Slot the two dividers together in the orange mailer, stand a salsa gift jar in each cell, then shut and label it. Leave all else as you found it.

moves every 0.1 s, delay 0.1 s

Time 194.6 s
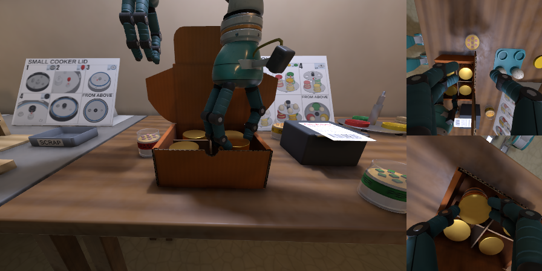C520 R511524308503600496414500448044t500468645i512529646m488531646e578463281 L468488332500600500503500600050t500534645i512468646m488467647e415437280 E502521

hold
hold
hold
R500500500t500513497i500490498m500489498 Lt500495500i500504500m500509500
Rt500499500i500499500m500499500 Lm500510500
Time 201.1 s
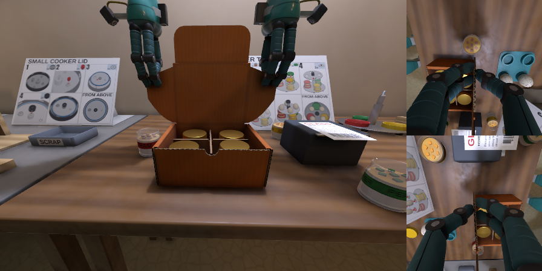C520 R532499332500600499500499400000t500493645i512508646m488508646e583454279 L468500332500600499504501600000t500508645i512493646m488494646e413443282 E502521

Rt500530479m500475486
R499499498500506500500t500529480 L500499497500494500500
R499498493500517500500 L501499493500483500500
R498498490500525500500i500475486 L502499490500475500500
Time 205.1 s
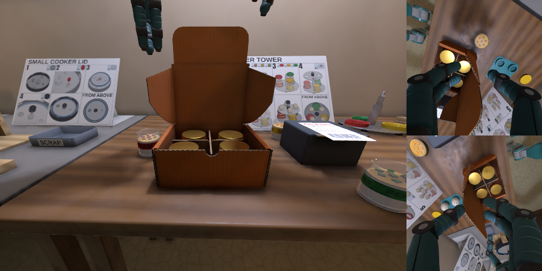C520 R519465326475597503471495404029t500476645i512522646m488523646e581442277 L470483325500600504476496597042t500530645i512471646m488471647e411434277 E502521

R475502516509473509500 L495490505503534502500
R486504509506484506500 L496491504503534502500
R495501503503494502500 L496491504503533503500
L495491504503533504500
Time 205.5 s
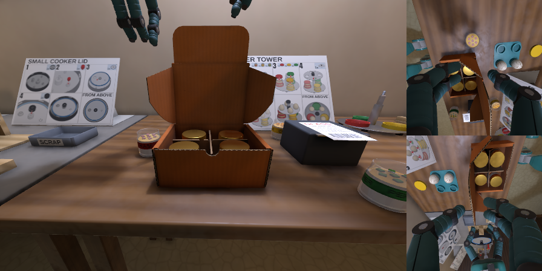C520 R512465331466594503497502400029t500476645i512522646m488523646e577445279 L468479327500600508526492596042t500530645i512471646m488471647e410434277 E502521

L495492504502531503500
L497496503501519502500
L499498502501507501500
hold
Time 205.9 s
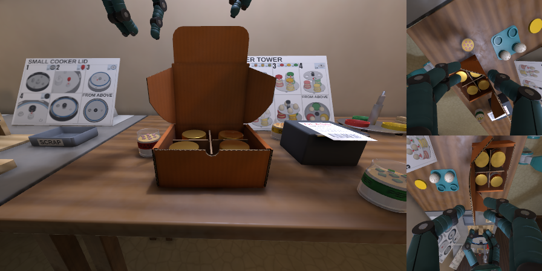C520 R512465331466594503497503400029t500476645i512522646m488523646e577445279 L466477329500599510554491584042t500530645i512471646m488471647e410434277 E502521

hold
R500508502498499500500t500503500i500497500m500496500
R499516505497499500500t500506498i500495499m500495499
R499520505497499500500t500502500i500498500m500498500 L500501500
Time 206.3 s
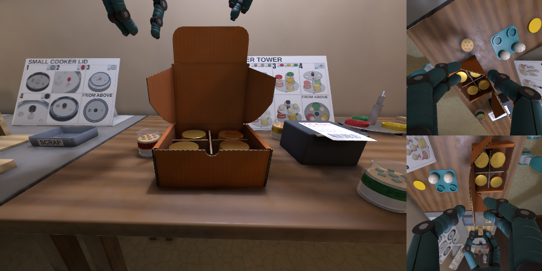C520 R512469331466594501498500400024t500479645i512520646m488520646e576447280 L467477329500599511554491584042t500530645i512471646m488471647e410434277 E502521

R499517503t500507498i500494499m500494499
R500516501t500516494i500488496m500488496e505506500
R500515500t500502500i500498500m500498500
R500509499t500494503i500504502m500504502
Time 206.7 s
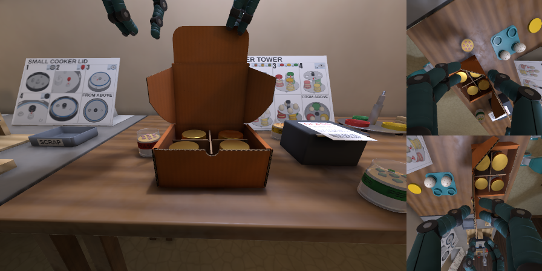C520 R512476332466594499499499400005t500490641i512512644m488512644e577450280 L467477329500599511553491584042t500530645i512471646m488471647e409434276 E502521

R500504500
Rm500504501
hold
Rt500504500i500495500m500495500
Rt500505500m500495500
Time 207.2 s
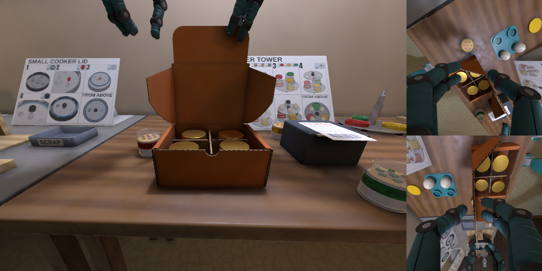C520 R512477332466594500499499400021t500480646i512519647m488518646e577450280 L467477329500599511553491584042t500530645i512471646m488471647e409434276 E502521

Rt500506500i500494500m500495500
Rt500505500i500494500m500495500
Rt500505500i500494500m500495500
Rt500505500i500494500m500495500
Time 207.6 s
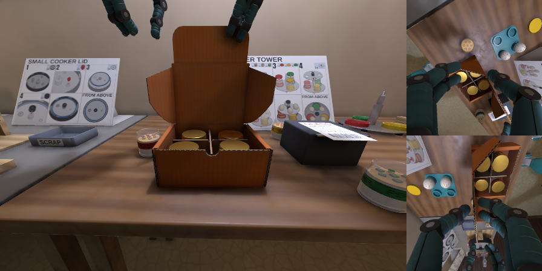C520 R512477332466594499499499400008t500487646i512512647m488512647e577450280 L467477329500599511553491584042t500530645i512471646m488471647e409434276 E502521

Rt500505500i500494500m500495500
Rt500505500i500495500m500495500
R500500499502500500500t500501499i500498499m500499499
R500501494511500500500t500513493i500489494m500491495
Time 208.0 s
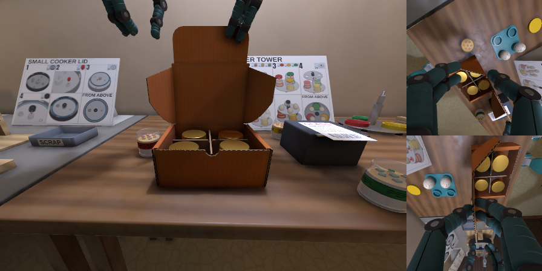C520 R512477332466594500499499400000t500491646i512508648m488508647e578450280 L467477329500599511553491584042t500530645i512471646m488471647e409434276 E502521

R500502488520500500500t500525485i500480489m500482490
R501502485525500500500t500532478i500474485m500476487
R501504485526500500500m500478488
R501506486526500499500i500474485
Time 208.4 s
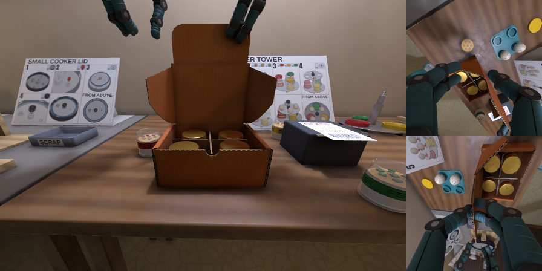C520 R512477328466590528499529404000t500492645i512507646m488506645e593452274 L467477329500599511553491584042t500530645i512471646m488471647e409434277 E502521

R501508487526500499500
R501511489526500500500e524505485
R501513490526500500500e520508487
R501515491526500499500e515515492
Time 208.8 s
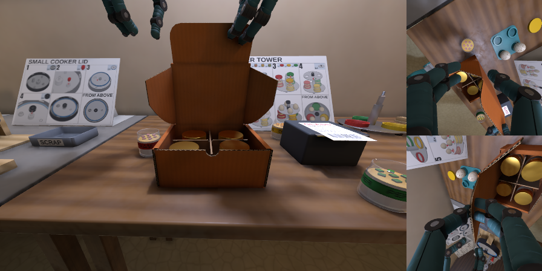C520 R512479323466572560499564423000t500492645i512506646m488505645e603454268 L467477329500599511553491584042t500530645i512471646m488471647e409434277 E502521

R501517492526500499500
R501518494526500499500
R501517495526500499500
R501517496526500499500
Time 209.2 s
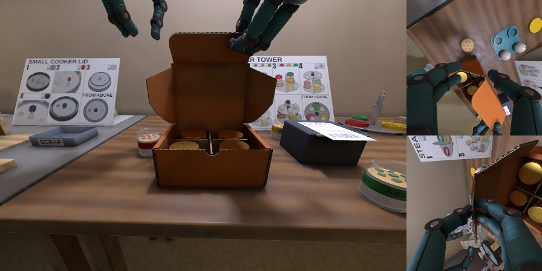C520 R512484320466544583500588453000t500492645i512506646m488505645e606464267 L467477329500599511553491584042t500530645i512471646m488471647e409434277 E502521

R501517498526501500500
R501517500527501500500
R501517501527501500500
R501518502527501500500
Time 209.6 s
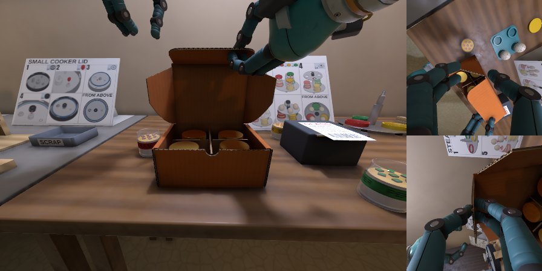C520 R511489318466509594500600491000t500492645i512506646m488506645e606483265 L467477329500599511553491584042t500530645i512471646m488471647e409434277 E502521

R502518503527501500500
R502518505526501499500
R501517505525501499500e493528494
R501512504516501499500e494516497
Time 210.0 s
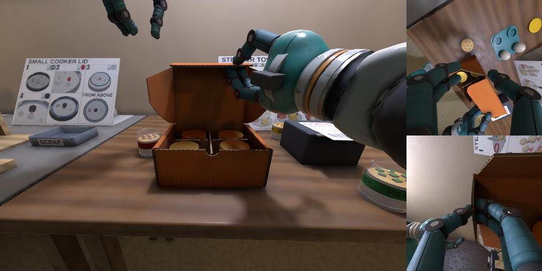C520 R512494319466473590500596529000t500492645i512506646m488506645e605498262 L467477329500599511553491584042t500530645i512471646m488471647e409434277 E502521

hold
R501503502501501500500
hold
hold
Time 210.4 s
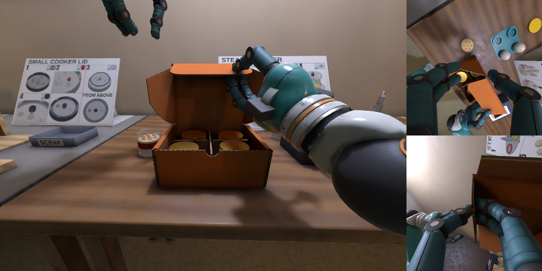C520 R511496319466464587500592538000t500492645i512506646m488506645e604500261 L467477329500599511553491584042t500530645i512471646m488471647e410434276 E502521

R502494500486500500500t500524486i500481490m500484492
R502486499473500500500t500509496i500493497m500494498
R501483498469501500500t500499500i500501500m500501500
R501484499470501500500t500498500i500502500m500502500e502455513
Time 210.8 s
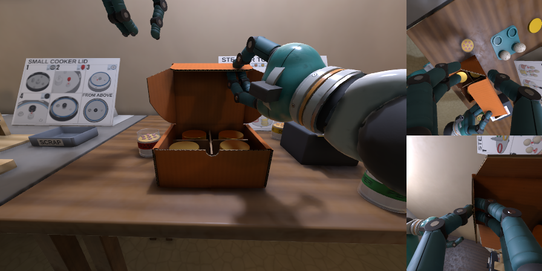C520 R512493318466486593499599514000t500492645i512507646m488507646e606490263 L467477329500599511553491584042t500530645i512471646m488471647e410434276 E502521

R500485500471500499500t500497500i500503500m500503500
R500485502471500499500t500497499i500504499m500504499
R500483500471500500500t500487500i500513500m500512500
R500480495471500500500t500477499i500520500m500519500
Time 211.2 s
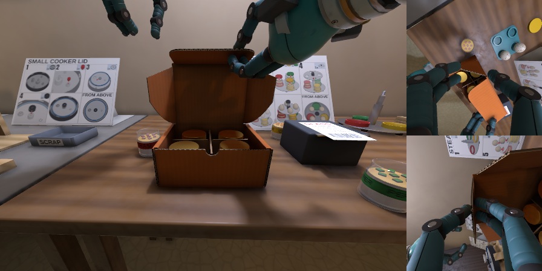C520 R512486319467526591500596472006t500487645i512510646m488510645e606469267 L467477329500599511553491584042t500530645i512471646m488471647e409434276 E502521

R501479490473500499500t500483500m500517501
R505479484478499498500t500492500
R514483484481498494500
R528490495479496487500
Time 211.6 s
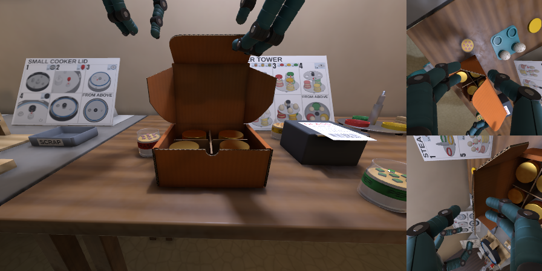C520 R514478313467557576502580441042t500469645i512528646m488528646e608453264 L467477329500599511553491584042t500530645i512471646m488471647e410434276 E502521

R535495509476494482500
R532500519474492482500
R523504526474490482500
R515507531475489483500
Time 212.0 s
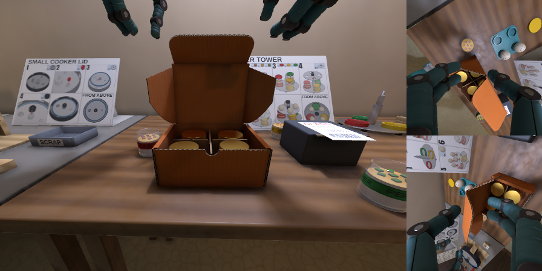C520 R527477318479585548525552418042t500470645i512529646m488528646e605447264 L467477329500599511553491584042t500530645i512471646m488471647e409434277 E502521

R510508532476490484500
R508508530478490485500m500501500
R507507525480491488500
R505505515488495493500
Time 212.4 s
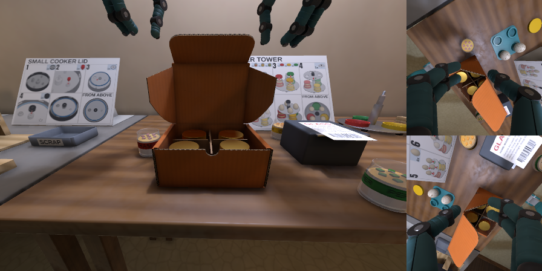C520 R532480329496599512547513413042t500470645i512529646m488529646e585445276 L467477329500599511553491584042t500530645i512471646m488471647e409434276 E502521

hold
R501500501501500499500
hold
R500503501 L500503501
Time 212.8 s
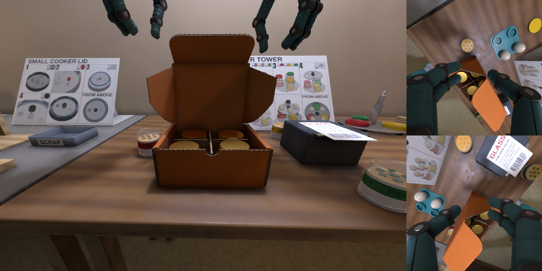C520 R533481332500600505550505413042t500470645i512529646m488529646e583445277 L467477329500599511553491584042t500530645i512471646m488471647e409434277 E502521

R499515502499500500500 L500516504498500500500
R498527504 L501530507496499500500
R496534504498500500500 L503539509495499500500
R493532503 L504540508496500500500e506516509
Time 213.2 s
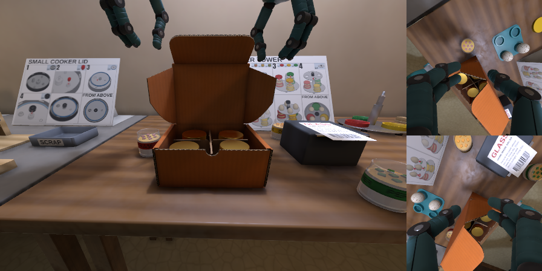C520 R532489333500600504550504413042t500470645i512529646m488529646e583451278 L467485331500600507553494585042t500530645i512471646m488471647e411440279 E502521

R487524499e495509504 L508536504497500500500
R482515496e492503503 L513529499
R481506495 L518517496
R482504493501501500500 L520508494
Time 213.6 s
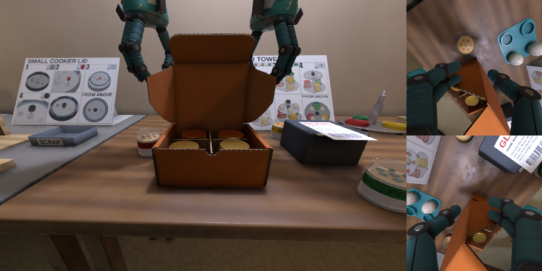C520 R526498332500600503550503413042t500470645i512529646m488529646e580453280 L471500331500600503553498585042t500530645i512471646m488471647e414444282 E502521

R485503488505501500500 L520503490502500500500
R489503482510500500500 L518501486506500499500
R494505477514500500500 L510502480512500499500
R498506477517500500500 L503504476517499500500
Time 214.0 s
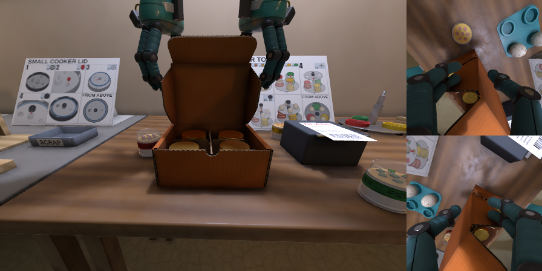C520 R521500327500599514549512414043t500470645i512529646m488530646e584453278 L479501327500600509553492585043t500530645i512471646m488469647e414443281 E502521

R499506479517500500500m500499500 L500506476519499499500m500502499
R500508482517500500500m500499500 L500508480518500499500
R500510485517500499500m500499501 L500509482518500499500
R500510486517500499500 L500510484518500500500
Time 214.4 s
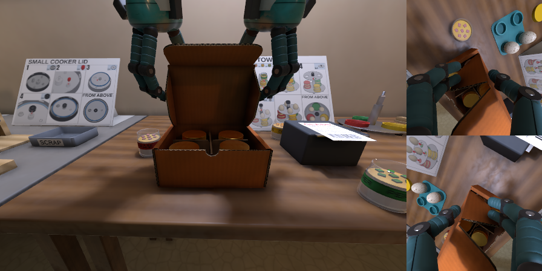C520 R521502319500592539550534420042t500470645i512529646m488530646e593454274 L479504318501593536552469579043t500531645i512471646m488471646e406440278 E502521

R500510486517500500500 L500511484518500500500
R501512487517500500500m500498500 L499512485519500500500t500498500
R502513488517500500500 L498514486519500499500m500501500
R501512489516500500500 L498513488517500499500t500497500
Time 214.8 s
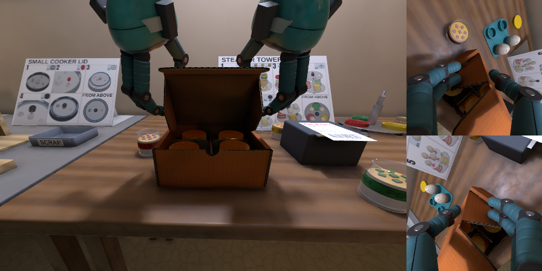C520 R521507314501579561550553431042t500470645i512529646m488530647e595458273 L478508312501579561552447567044t500532646i512471646m488471646e406442278 E502521

R501507494510500500500 L499508493511500500500
R500502498504500500500 Lt500496499
Rm500498499 Lt500496499
L500501499
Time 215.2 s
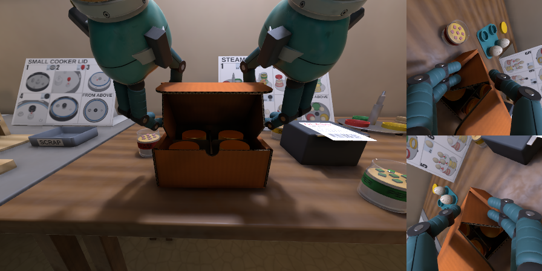C520 R521509311500570571550561439042t500470645i512529646m488529647e595460274 L478511310502570571552439559044t500532646i512471646m488471646e407445280 E502521

R501498500499501500500 Lt500496499
R507487499498502501500
R513475498497504503500e514481489 Lt500495499
R512471496493507507500m500501500e513478487
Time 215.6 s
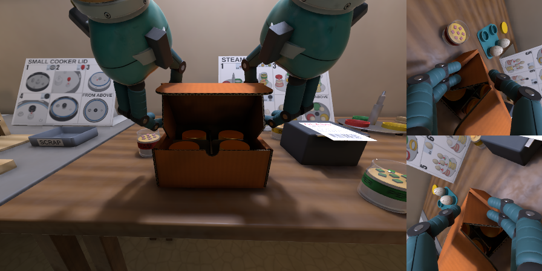C520 R523505311501572570548561437042t500470645i512529646m488528646e598456271 L478511310502571571552439560043t500531646i512471646m488471646e408445280 E502521

R508472494490510509500 Lm500501500
R505472494489512510500
R503475494488513509500
R497478494489513508500
